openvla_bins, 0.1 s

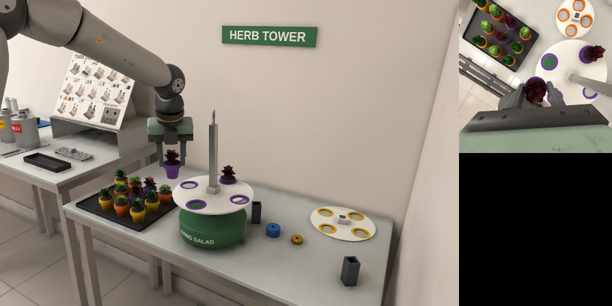R -155 21 864, -6 84 54, 98 -4 17, 46. Base. Camera 560, 2 -94 -35

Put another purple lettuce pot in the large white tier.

143 138 119 128 130 129 94 128 128 128
